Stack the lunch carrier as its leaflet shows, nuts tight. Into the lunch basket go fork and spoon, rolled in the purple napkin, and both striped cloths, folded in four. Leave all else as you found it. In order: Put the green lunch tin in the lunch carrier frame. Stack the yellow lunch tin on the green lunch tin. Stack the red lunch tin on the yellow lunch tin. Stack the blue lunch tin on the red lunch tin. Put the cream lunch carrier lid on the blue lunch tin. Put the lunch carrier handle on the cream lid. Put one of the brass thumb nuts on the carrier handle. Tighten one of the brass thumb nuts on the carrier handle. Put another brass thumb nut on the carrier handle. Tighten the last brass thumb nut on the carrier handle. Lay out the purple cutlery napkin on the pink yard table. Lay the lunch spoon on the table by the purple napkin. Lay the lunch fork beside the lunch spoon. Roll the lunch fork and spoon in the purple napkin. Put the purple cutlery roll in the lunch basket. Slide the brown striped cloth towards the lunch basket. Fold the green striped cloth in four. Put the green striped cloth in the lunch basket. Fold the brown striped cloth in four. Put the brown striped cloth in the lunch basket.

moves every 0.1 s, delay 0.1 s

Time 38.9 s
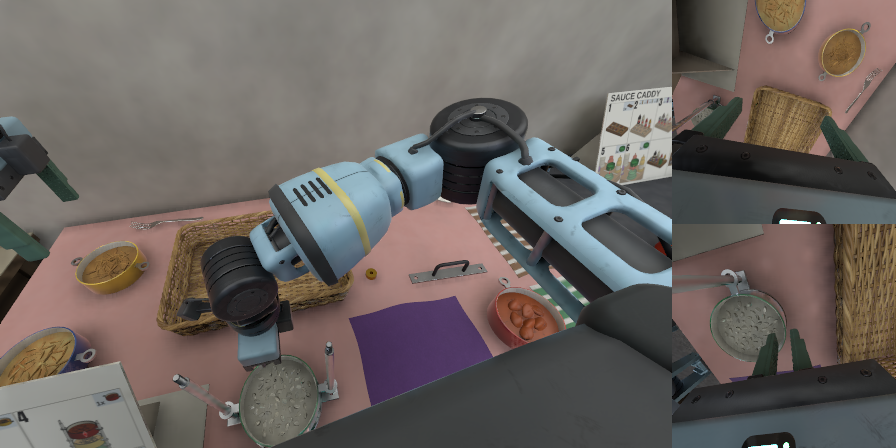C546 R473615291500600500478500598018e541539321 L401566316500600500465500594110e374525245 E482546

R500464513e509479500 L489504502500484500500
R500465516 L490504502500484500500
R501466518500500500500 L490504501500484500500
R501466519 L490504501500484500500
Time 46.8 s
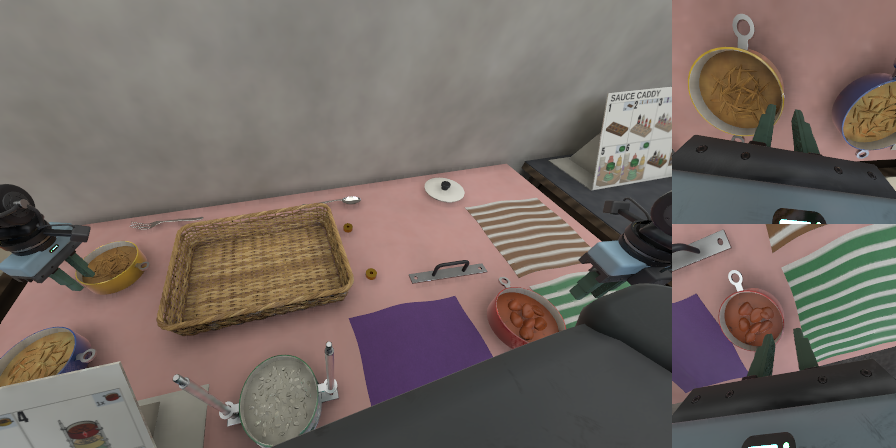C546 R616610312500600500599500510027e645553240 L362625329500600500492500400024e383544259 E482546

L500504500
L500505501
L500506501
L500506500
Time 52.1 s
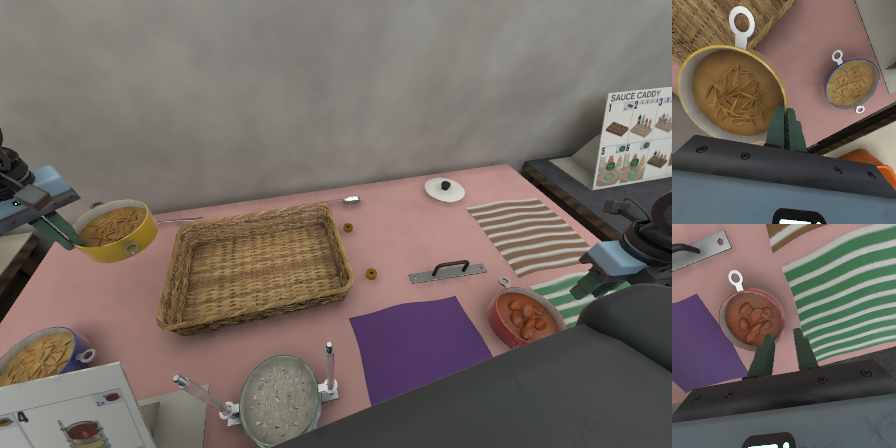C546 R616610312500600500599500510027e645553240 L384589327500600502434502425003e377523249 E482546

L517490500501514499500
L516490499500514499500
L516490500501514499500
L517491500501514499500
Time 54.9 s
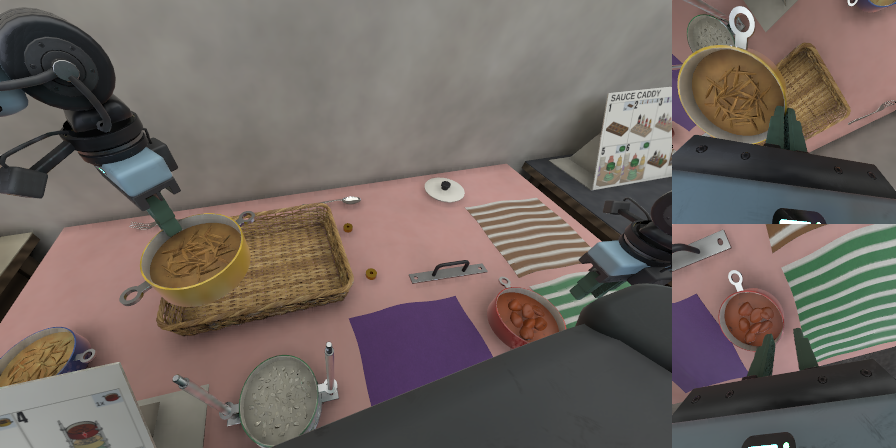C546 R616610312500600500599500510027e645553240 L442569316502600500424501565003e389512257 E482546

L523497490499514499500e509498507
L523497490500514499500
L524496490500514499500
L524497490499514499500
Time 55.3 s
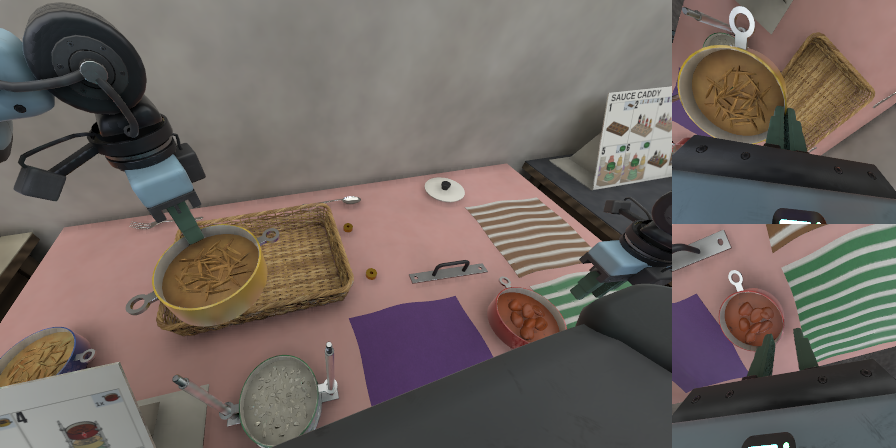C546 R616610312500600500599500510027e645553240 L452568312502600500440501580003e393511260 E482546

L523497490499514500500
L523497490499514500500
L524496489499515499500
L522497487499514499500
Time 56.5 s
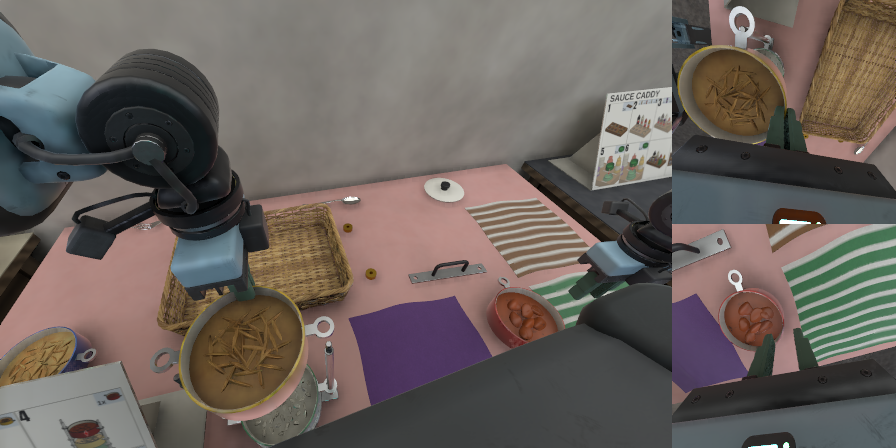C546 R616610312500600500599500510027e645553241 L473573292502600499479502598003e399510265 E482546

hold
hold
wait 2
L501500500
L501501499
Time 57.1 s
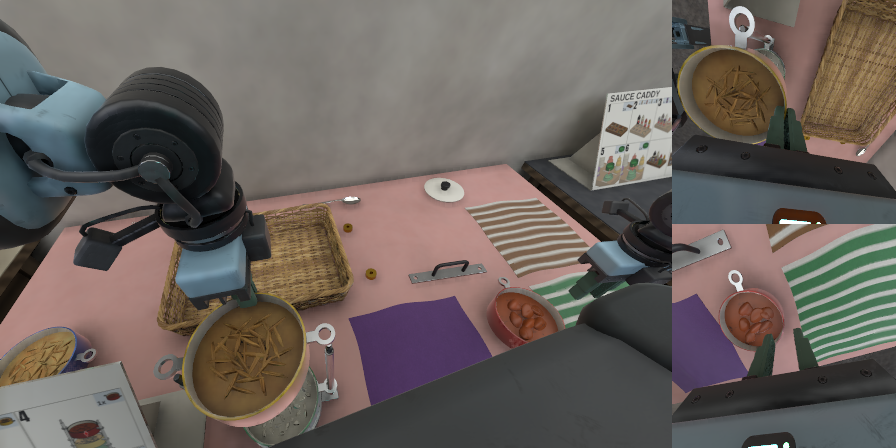C546 R616610312500600500599500510027e645553241 L473575291502600499479502598003e399511265 E482546

L501503498
L502503498
L502503498
L502503498
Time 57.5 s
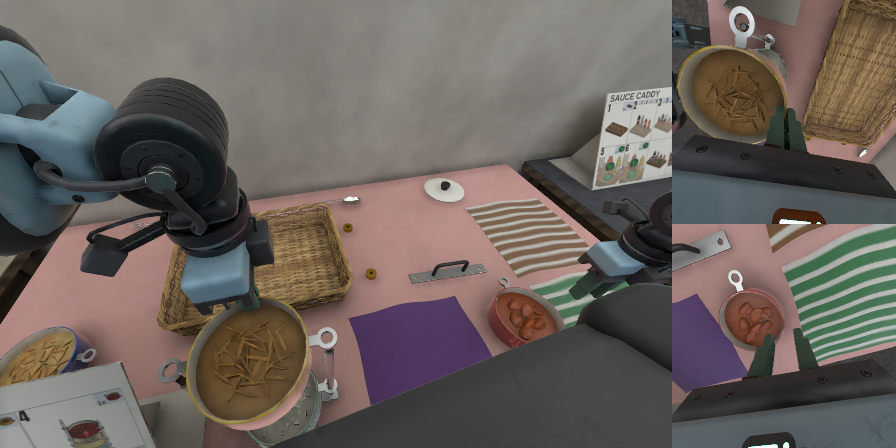C546 R616610312500600500599500510027e645553241 L474576291502600499479502598003e400511266 E482546

L501502498499500500500
L501500499
hold
L500499500
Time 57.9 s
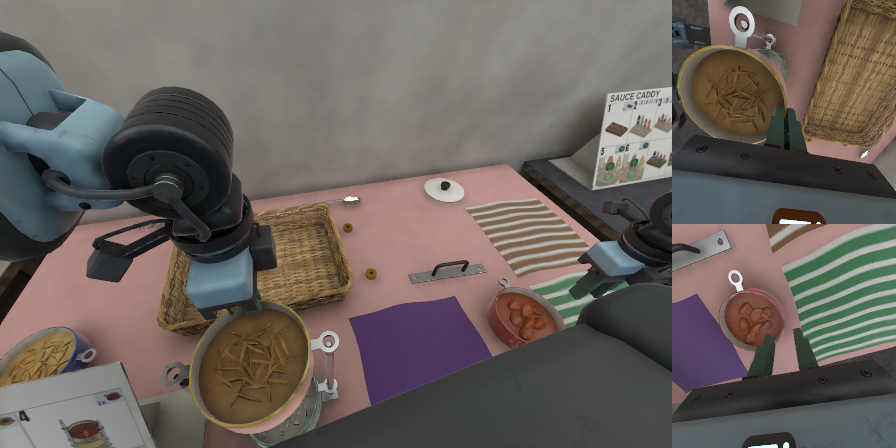C546 R616610312500600500599500510027e645553241 L474577290502600498479502598003e400512266 E482546

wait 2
L500500500
L500502500
L500504499
L500505499
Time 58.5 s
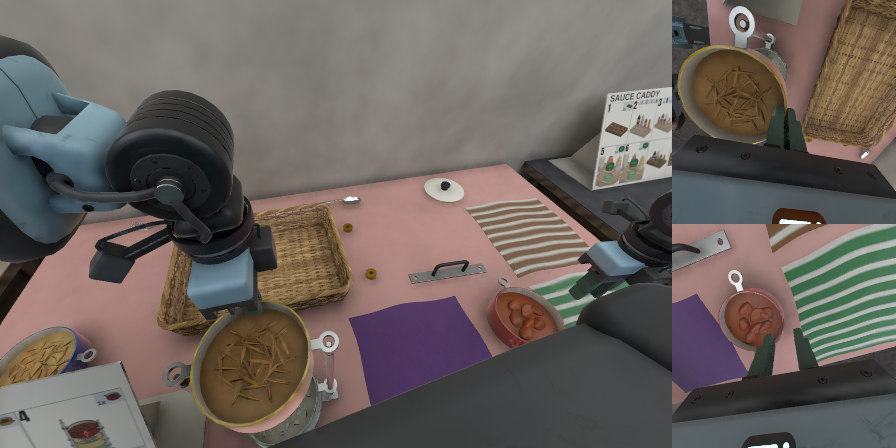C546 R616610312500600500599500510027e645553241 L474578290502600498479502598003e400512266 E482546

L500505499
L500505500
L500504500
L500504500
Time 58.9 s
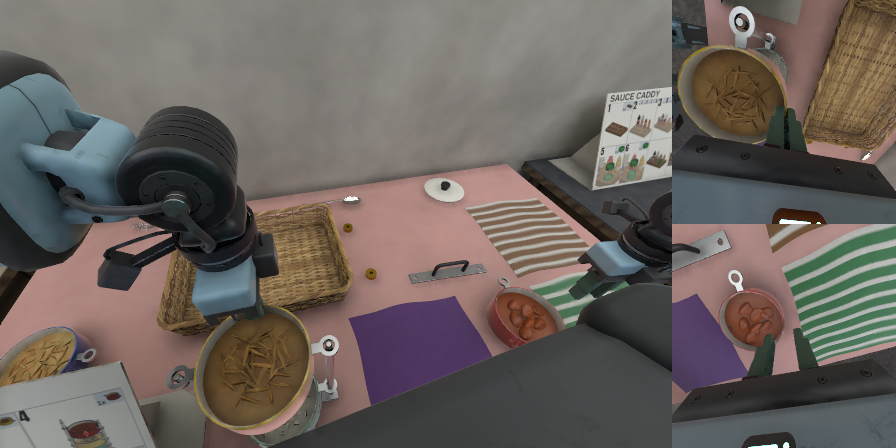C546 R616610312500600500599500510027e645553241 L474581290502600498479502598003e400514267 E482546

L500505499
L501505499
L501504500
L500504500
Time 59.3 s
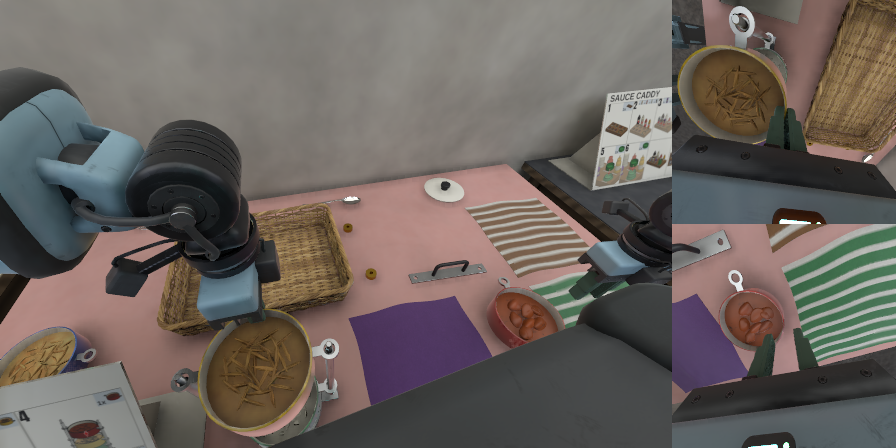C546 R616610312500600500599500510027e645553241 L474584290502600498479502598003e400515267 E482546

L500505500
L500505499
L500504499e501498500
L500504500e502497500
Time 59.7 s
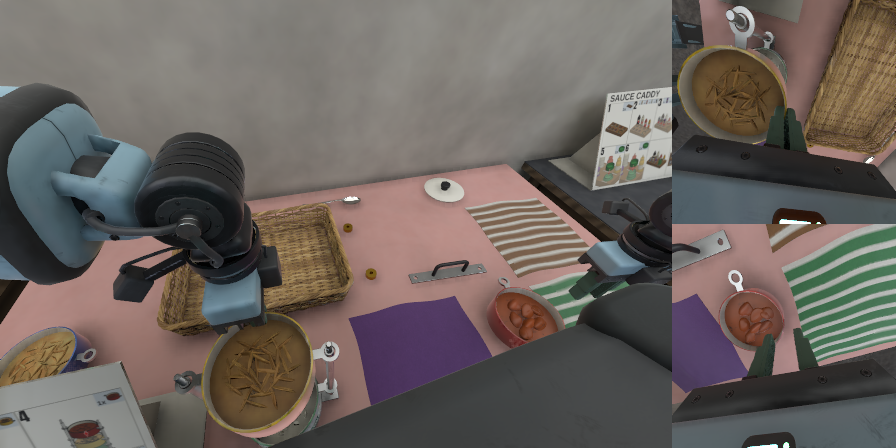C546 R616610312500600500599500510027e645553241 L474586290502600498479502598003e400516268 E482546

L500504500e501501501
L500504500e501505502
L500505500
L500504500
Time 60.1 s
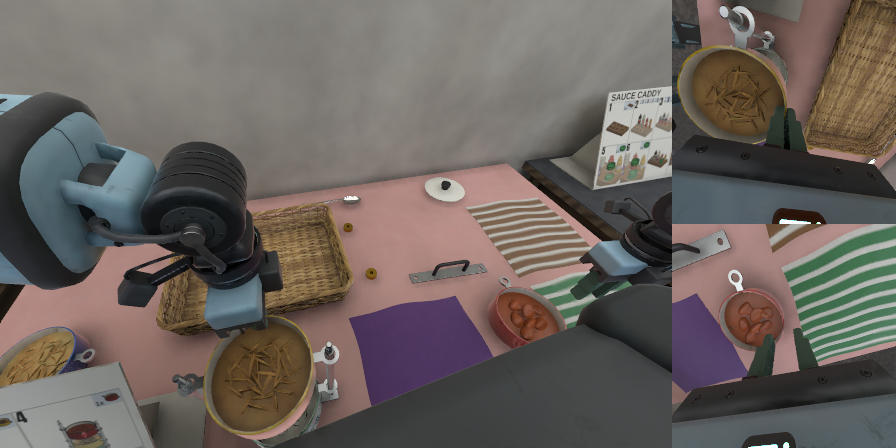C546 R616610312500600500599500510027e645554240 L474588290502600498479502598003e401516268 E482546

L500505499
L500504499
L500505500
L500505500
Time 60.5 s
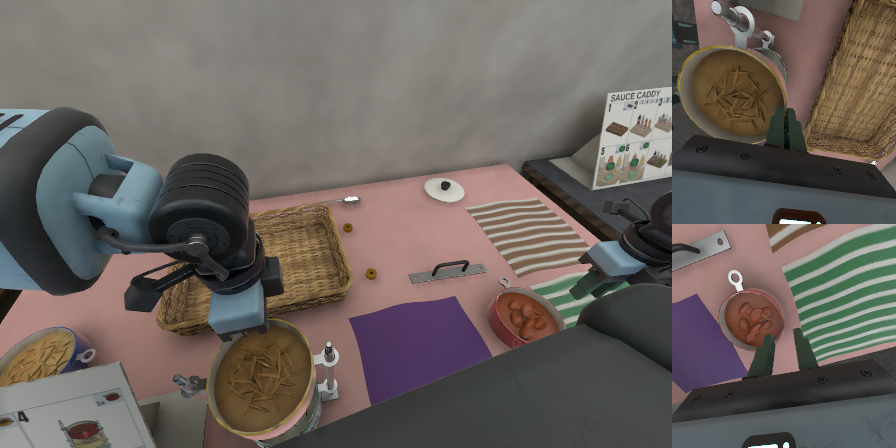C546 R616610312500600500599500510027e645553240 L474591290502600498479502598003e401518269 E482546

L500504500
L501504499
L501504499
L500505500
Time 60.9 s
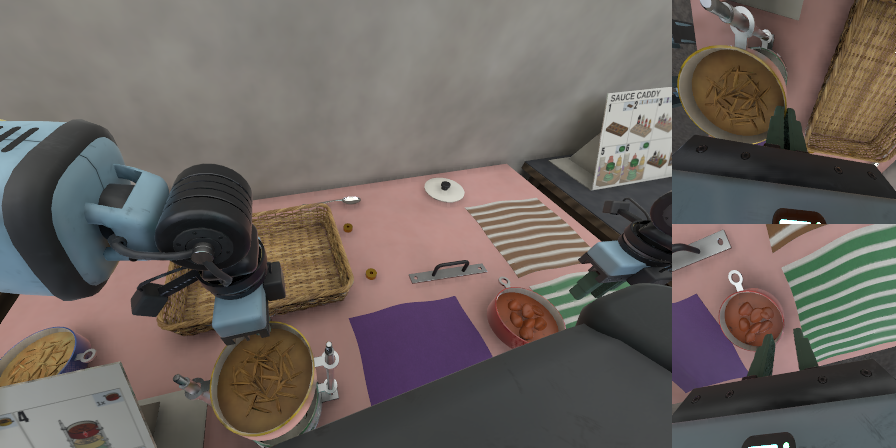C546 R616610312500600500599500510027e645553240 L474593290502600498479502598003e401519269 E482546

L499505500
L500505500
L500504499
L500504499
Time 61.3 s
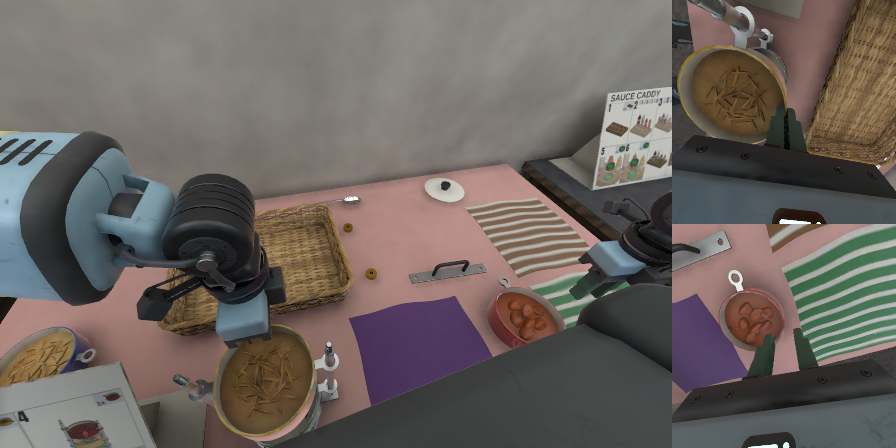C546 R616610312500600500599500510027e645553240 L474596290502600498479502598003e401521270 E482546

L500504500
L500505500
L500505500
L500504499
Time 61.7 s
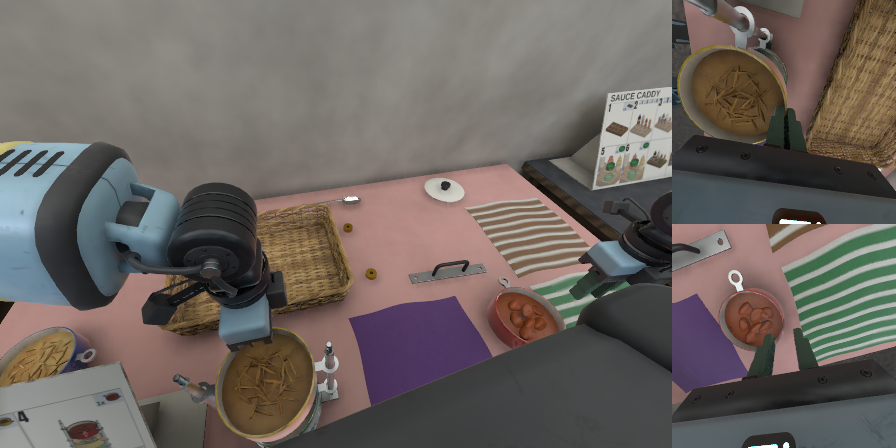C546 R616610312500600500599500510027e645553240 L474598290502600498479502598003e401522270 E482546

L500504499
L500505500
L500505500
L500504500
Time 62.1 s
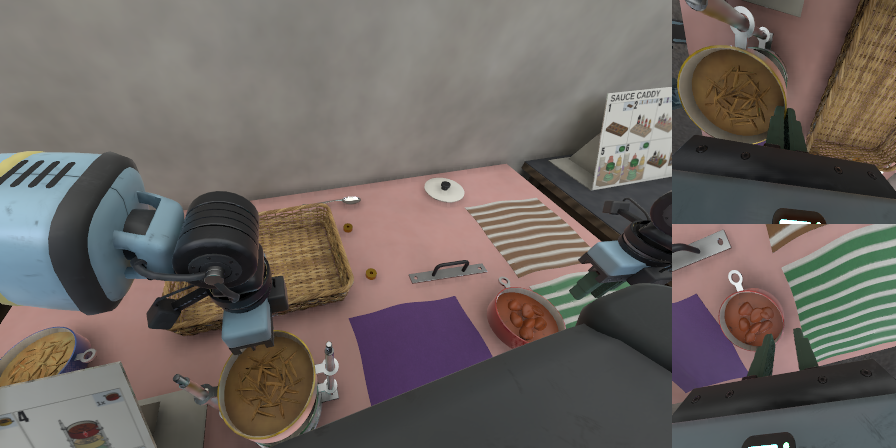C546 R616610312500600500599500510027e645553240 L474601290502600498479502598003e401524271 E482546

L500504499
L500504499
L500504500
L501505500
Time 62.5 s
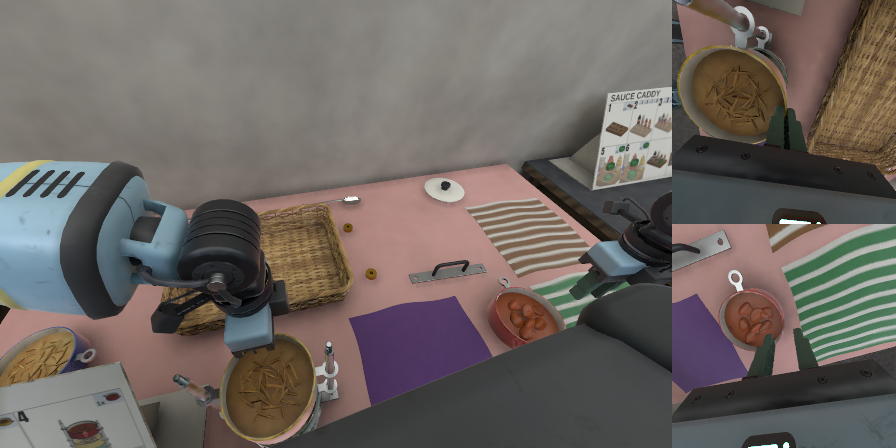C546 R616610312500600500599500510027e645553240 L474603290502600498479502598003e401525271 E482546

L501505500
L500505500e502499501
L500504499e503499501
L500504499
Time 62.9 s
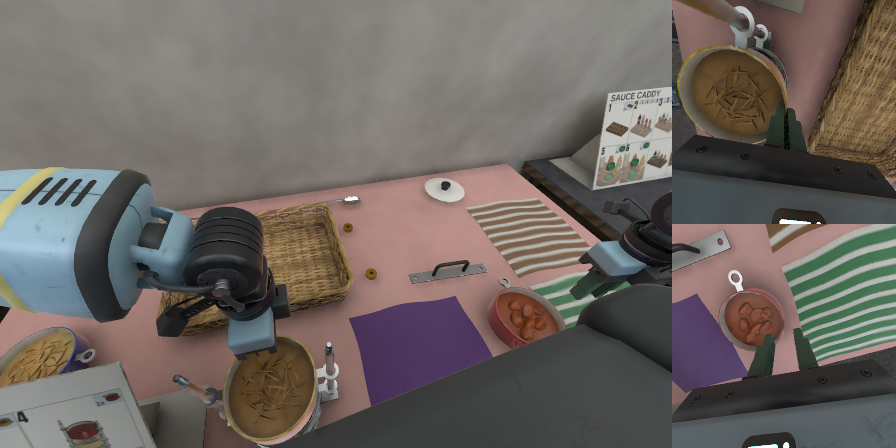C546 R616610312500600500599500510027e645553240 L474606290502600498479502598003e402526272 E482546

L500504499
L500505500
L500504500
L500504500
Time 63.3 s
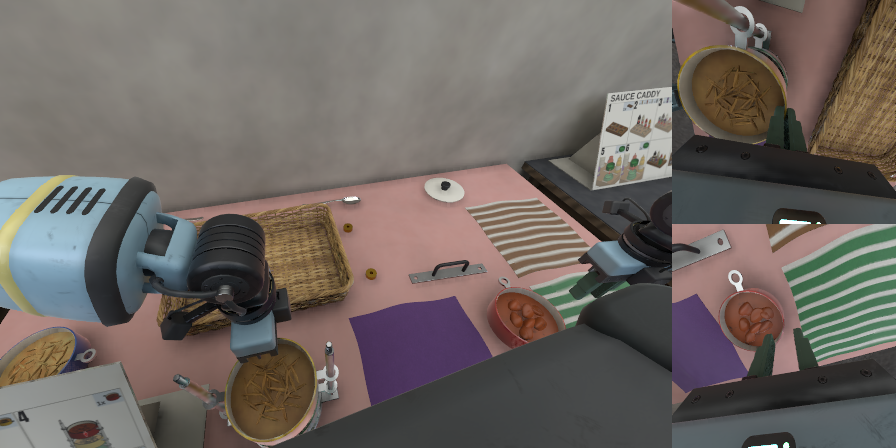C546 R616610312500600500599500510027e645553240 L474608290502600498479502598003e402527272 E482546

L500503500
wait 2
L500499499
hold
L500500499
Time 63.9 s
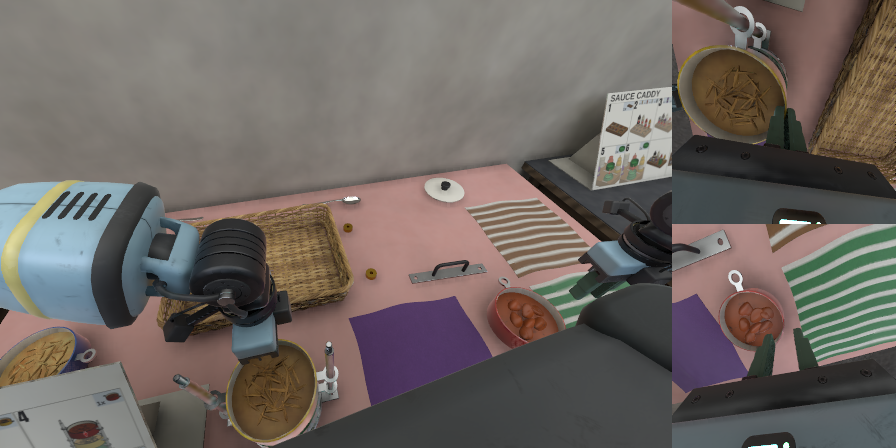C546 R616610312500600500599500510027e645553240 L474610290502600498479502598003e402528273 E482546

L500502500
L500503500
L500503500
L500503500
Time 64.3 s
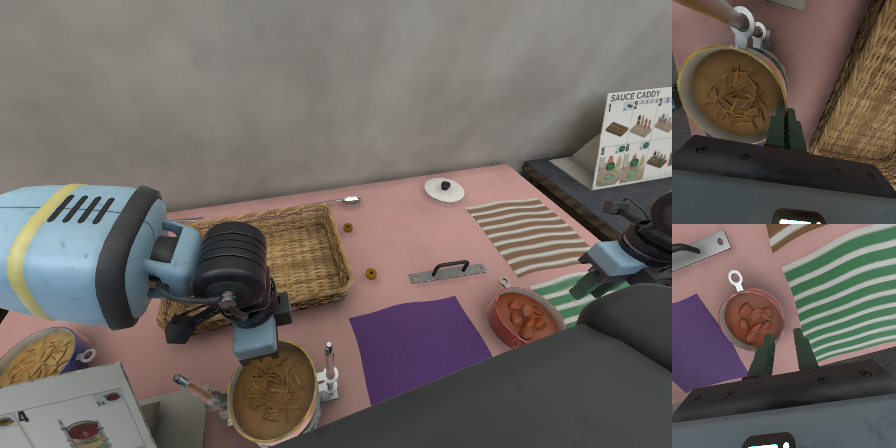C546 R616610312500600500599500510027e645553240 L474611290502600498479502598003e402529273 E482546

L500504499
L500504499
L500503499
L500503500
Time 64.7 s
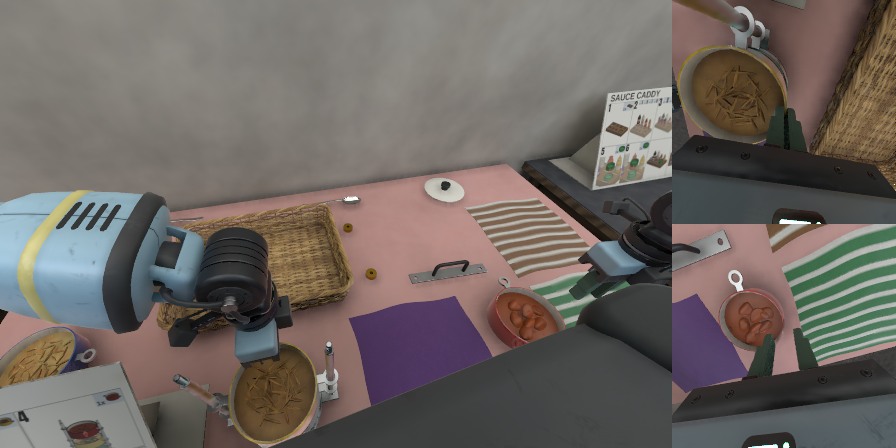C546 R616610312500600500599500510027e645553240 L474613290502600498479502598003e403530273 E482546

L500504500
L501504500
L501503500
L500503499
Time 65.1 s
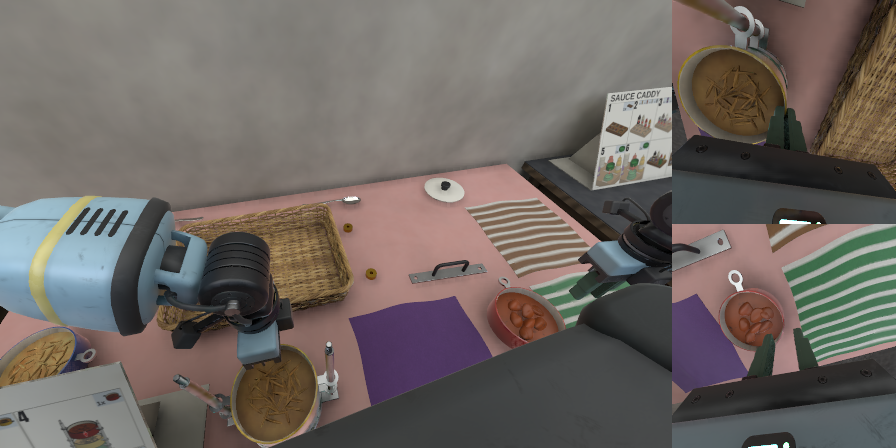C546 R616610312500600500599500510027e645553240 L474615290502600498479502598003e403531274 E482546

L500503499
L500503500
L500503500
L500503500
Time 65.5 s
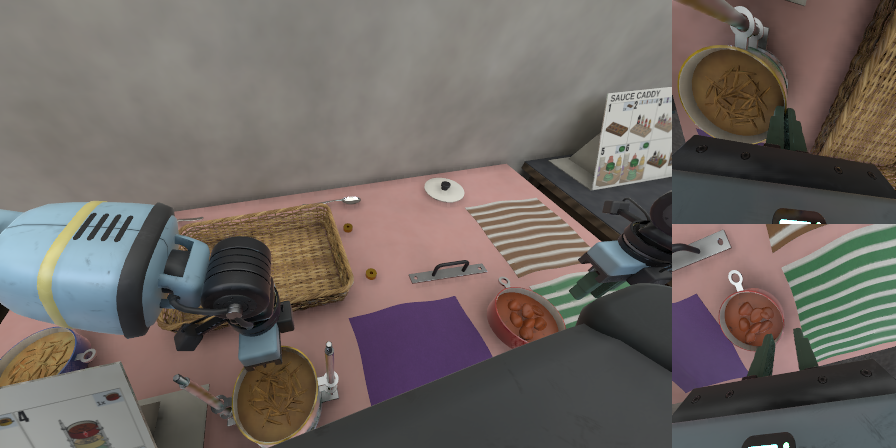C546 R616610312500600500599500510027e645553240 L474617290502600498479502598003e403533274 E482546

L500504499
L500499500
hold
L500499500
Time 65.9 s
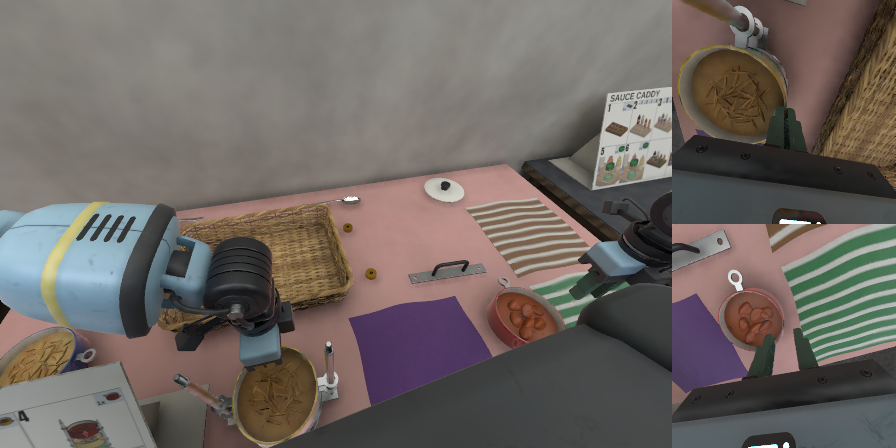C546 R616610312500600500599500510027e645553240 L474617290502600498479502598003e403533274 E482546

hold
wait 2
L500500500500500500515
hold
hold
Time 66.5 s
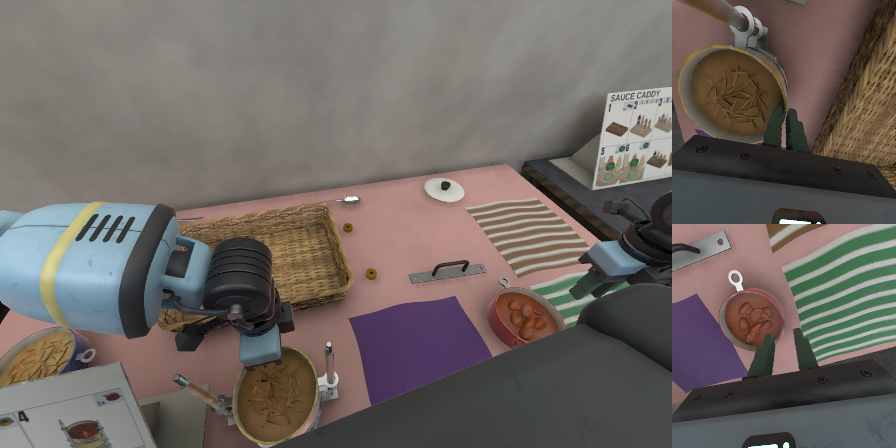C546 R616610312500600500599500510027e645553240 L474617290502600499479502598015e403533274 E482546

hold
hold
hold
R500501500 L500492499
L500483499
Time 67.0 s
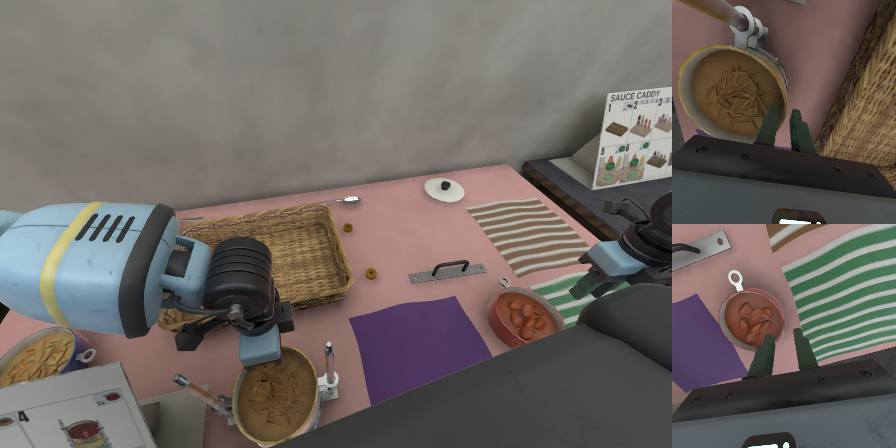C546 R616610312500600500599500510027e645553240 L474617290502600498479502598018e403533274 E482546

R500502500 L500473500
R500503500 L499467501
R500503500 L498463503
R500504500 L496462506
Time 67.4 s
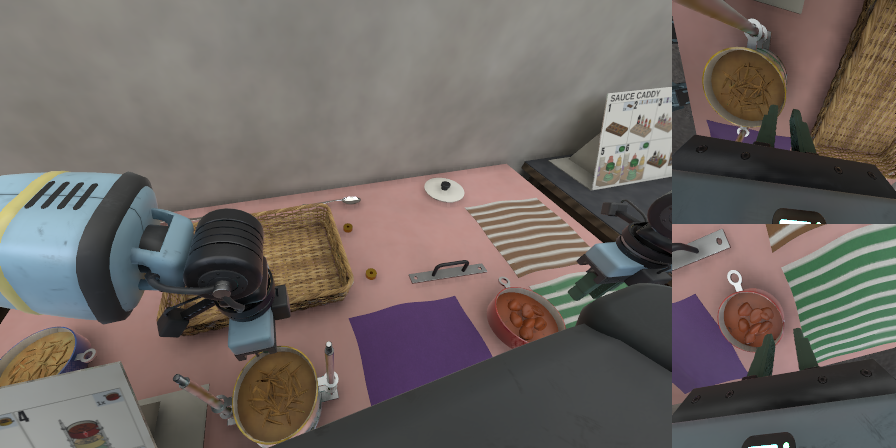C546 R616611312500600500599500510027e645553241 L474604290502600499479502598018e402527272 E482546

R500504500 L492463511e493480490
R499504500 L488465516e495480490
R499504500 L486466519e494486491
R500503500 L485467520e494490492
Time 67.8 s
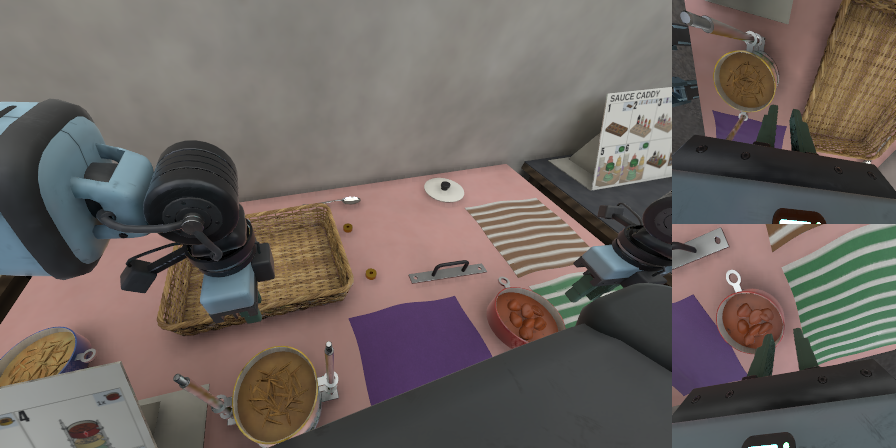C546 R616613312500600500599500510027e645553241 L470588296502600498479502598018e399518268 E482546

R500503501 L483469520
R500504500 L481472519
R500504500 L475481515
R500503500 L469488512
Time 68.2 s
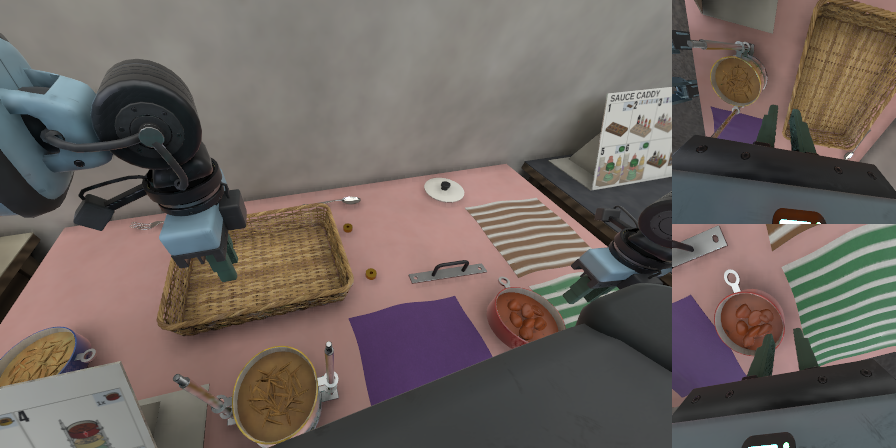C546 R616615312500600500599500510027e645553241 L462575304502600498479502598018e396514264 E482546

R500503500 L463497508
R500503500 L460502506500501501500
R500504500 L459504505e480504483
R500504501 L459504505501501501500
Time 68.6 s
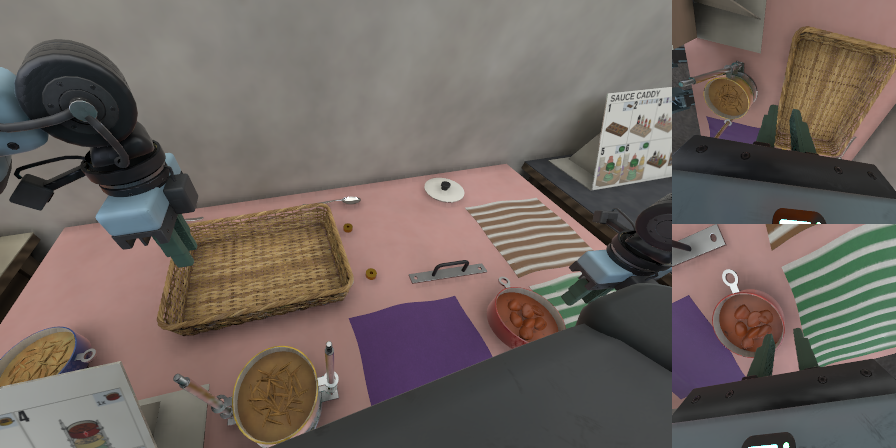C546 R616616312500600500599500510027e646553241 L446574308502600498480502598018e388516258 E482546

R500504501 L458503505
R499503500 L458504505
R499503500 L458504505
R500504500500500500497 L459504505500501501500
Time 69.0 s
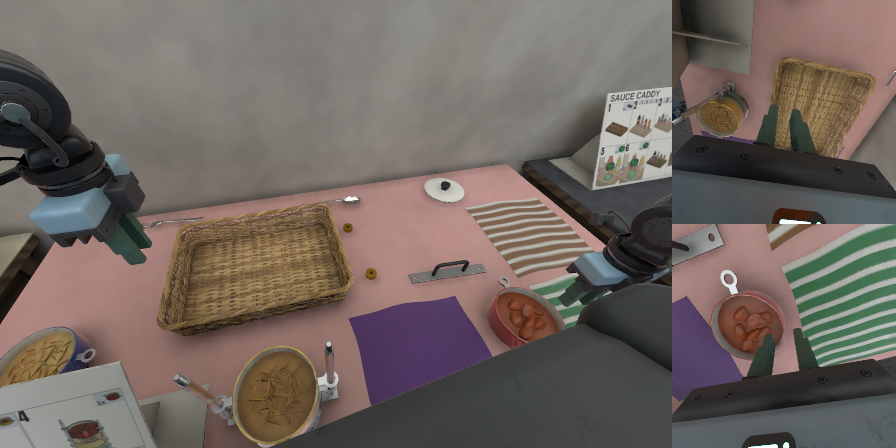C546 R616618313500600500599500510027e645553242 L427576310501600499481501598018e379519250 E482546

R500504500 L459504504
R500504500 L459504504e489504485
R500504500 L459506502e490503485
R500504500 L460508499
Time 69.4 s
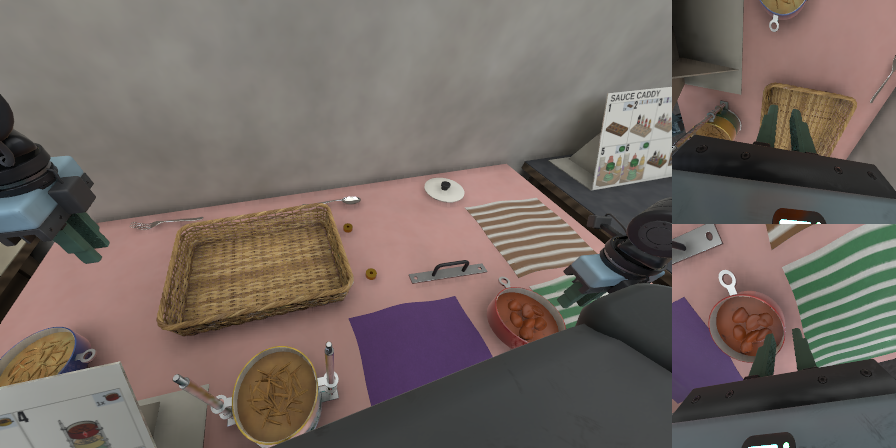C546 R616619313500600500599500510024e646552242 L409577312500600499481501598018e374522244 E482546

R500503500 L460510496500501501500
R500503500 L460512494500501501503
R500503500 L461513493500501500500
R500504500 L461514493
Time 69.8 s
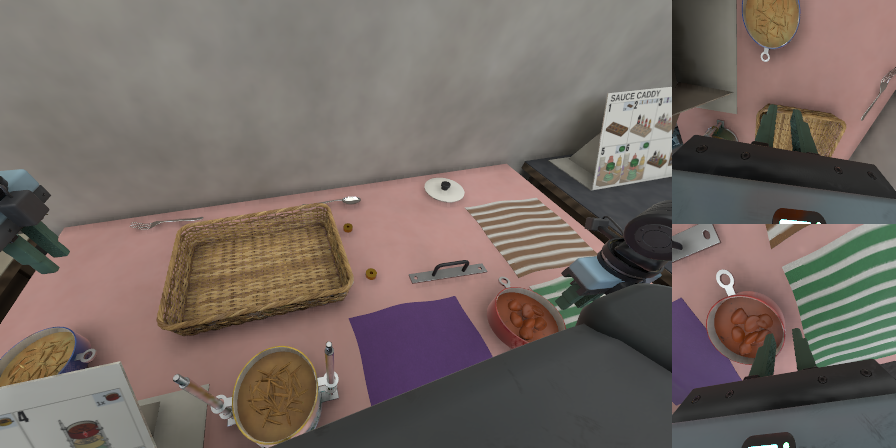C546 R616621313500600500599499510024e645552242 L391582310500600499482501598021e369526237 E482546

R500504500 L461513493501501500500
R500504500 L462513492
R500504500 L462514492500501500500e495505489
R500503500e499502501 L463515493
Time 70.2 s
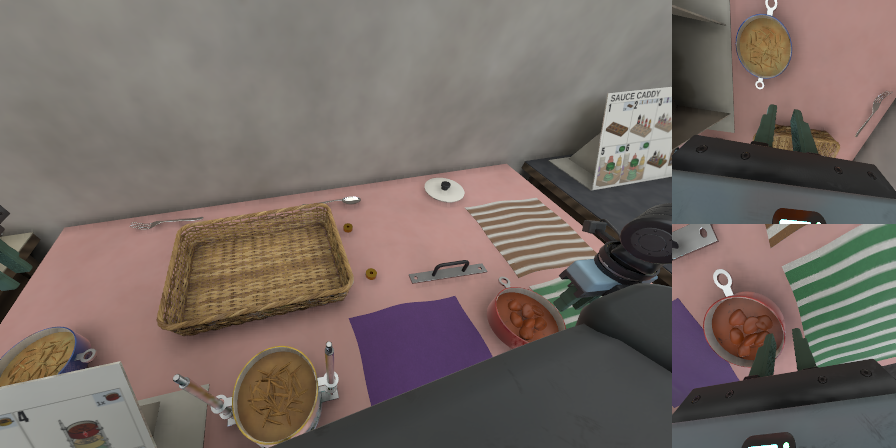C546 R616623313501600500599499510024e646552243 L374588307500600500484500599021e365530230 E482546

R499503501e500503499 L469519495500501501500
R499504500 L477525495
R500503500 L487526498
R500503500 L495526499500500500500
